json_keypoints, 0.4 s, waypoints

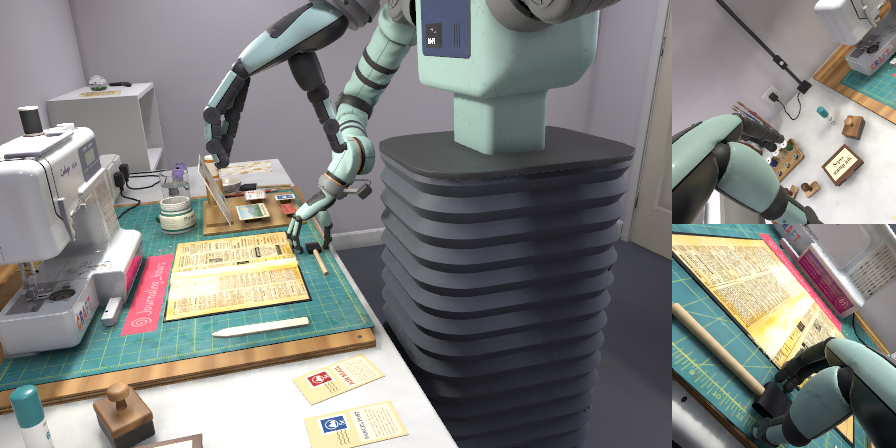R 299 -130 14, 0 0 -100, 100 2 0, 41, tips 13 11 105, 18 64 105, 4 64 105. L 401 392 329, 0 0 -100, -100 0 0, 81, tips 13 10 103, 18 -89 104, 3 -89 105. Base. Camera 446 818 416, -19 -92 -35, -97 22 -4
{"right": {"points": [299.5, -130.4, 133.9, 269.1, -130.9, 13.9, 329.7, -129.8, 13.8], "thumb": [12.7, 10.8, 104.9], "index": [18.0, 64.5, 105.5], "middle": [3.8, 63.5, 105.5]}, "left": {"points": [401.8, 391.8, 449.2, 351.2, 391.6, 329.3, 451.8, 391.6, 329.0], "thumb": [12.7, 10.3, 103.3], "index": [17.8, -89.0, 104.3], "middle": [3.4, -89.5, 105.3]}, "base": [0.0, 0.0, 0.000]}

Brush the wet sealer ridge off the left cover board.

{"right": {"points": [299.5, -130.5, 133.6, 262.0, -131.1, 13.6, 336.8, -129.7, 13.6], "thumb": [12.7, 6.8, 104.9], "index": [18.0, 72.9, 105.0], "middle": [3.8, 74.8, 105.4]}, "left": {"points": [402.1, 391.7, 449.1, 351.4, 391.6, 329.3, 452.0, 391.5, 328.9]}, "base": [0.2, 0.2, 0.000]}
